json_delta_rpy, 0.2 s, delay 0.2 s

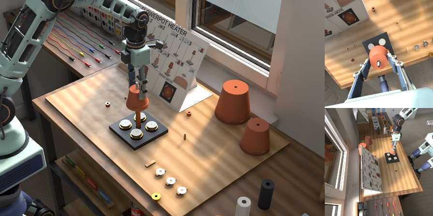R 529 -37 207, 0 0 -100, -20 -98 0, 60. Base. Camera -378 -1082 1217, 55 56 -62, 71 -70 0

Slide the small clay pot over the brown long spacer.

{"arm": {"position": {"x": 0.0, "y": -0.4, "z": -8.4}, "grip": 0.38}}
